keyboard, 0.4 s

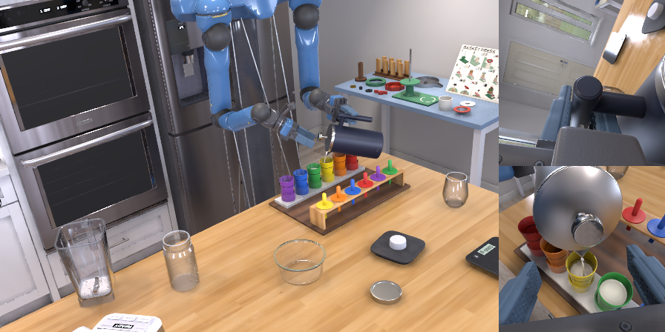R 147 855 1894, 83 53 -19, -12 -16 -98, 94. L 305 768 1870, 48 10 -87, -21 98 0, 24. Base. Camera 1049, -5 44 89, 99 11 0

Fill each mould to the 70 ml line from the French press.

L> x24
